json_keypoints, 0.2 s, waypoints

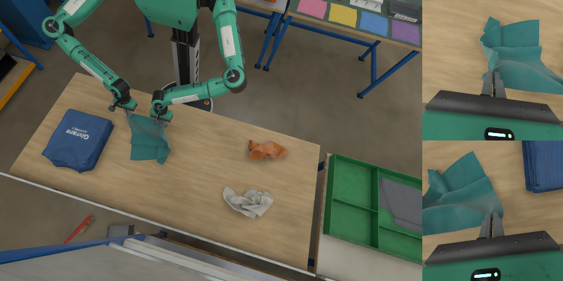R 580 -100 1002, 17 0 -99, 0 -100 0, 4. L 584 106 1008, 18 0 -98, 1 -100 0, 3. Base. Camera 1047 439 2123, -38 -4 -93, -28 96 8
{"right": {"points": [559.5, -99.9, 1120.8, 579.8, -88.0, 1002.5, 579.8, -111.8, 1002.5]}, "left": {"points": [562.9, 105.9, 1126.5, 584.3, 94.4, 1008.4, 584.1, 117.8, 1008.4]}, "base": [0.0, 0.0, 0.000]}

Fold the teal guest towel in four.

{"right": {"points": [534.7, -99.8, 1091.8, 551.9, -87.0, 973.1, 551.9, -112.3, 973.0]}, "left": {"points": [538.6, 105.5, 1096.8, 556.5, 96.2, 978.1, 556.3, 116.2, 978.2]}, "base": [0.0, -0.1, 0.000]}
